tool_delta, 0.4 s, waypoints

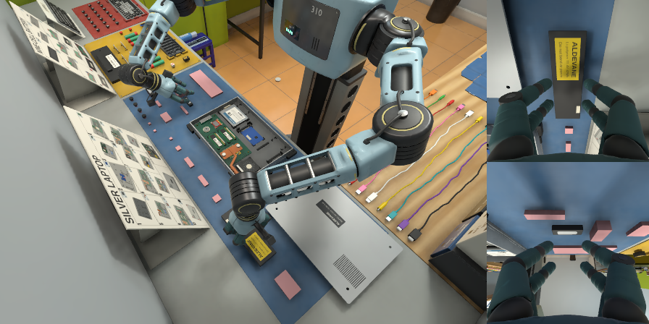R -240 693 774, 54 73 43, -62 0 78, 40, tips 19 -28 131, 19 28 131, -19 27 131, -19 -27 131. L -3 691 233, 0 100 1, -79 0 -61, 45, tips 19 30 131, 19 -31 131, -19 -30 131, -19 31 131. Base. Camera 750, -2 84 55, 100 2 0

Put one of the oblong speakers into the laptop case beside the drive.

R483500505500556500499t500500501i500500500m500501500r500499500 L500500499500501502501t500500500i500500500m500499500r500500500 B500500500
